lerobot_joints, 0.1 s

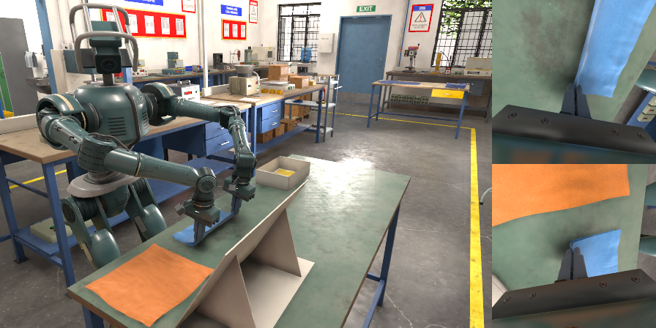R joints 85 17 -109 70 -78 75 -39, 499 -87 37, -18 1 -98, -98 1 18, 2. L joints 83 23 -104 72 97 -79 -43, 500 125 37, -18 0 -98, -98 1 18, 2. Torso joints 402. Base. Camera 1119 -814 621, -49 80 -33, 85 52 1
{"right_j1.pos": 85.4, "right_j2.pos": 16.8, "right_j3.pos": -109.1, "right_j4.pos": 69.7, "right_j5.pos": -78.3, "right_j6.pos": 75.4, "right_j7.pos": -39.2, "right_grip.pos": 2, "left_j1.pos": 82.8, "left_j2.pos": 22.9, "left_j3.pos": -104.2, "left_j4.pos": 71.8, "left_j5.pos": 97.4, "left_j6.pos": -78.6, "left_j7.pos": -43.0, "left_grip.pos": 2, "t1.pos": 402.4, "forward.pos": 0.0, "left.pos": 0.0, "turn_left.pos": 0.0}

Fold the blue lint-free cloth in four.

{"right_j1.pos": 83.4, "right_j2.pos": 14.1, "right_j3.pos": -108.6, "right_j4.pos": 62.6, "right_j5.pos": -77.1, "right_j6.pos": 76.8, "right_j7.pos": -43.4, "right_grip.pos": 3, "left_j1.pos": 81.1, "left_j2.pos": 19.7, "left_j3.pos": -103.8, "left_j4.pos": 64.5, "left_j5.pos": 98.6, "left_j6.pos": -80.1, "left_j7.pos": -47.0, "left_grip.pos": 3, "t1.pos": 402.4, "forward.pos": 0.0, "left.pos": 0.0, "turn_left.pos": 0.0}
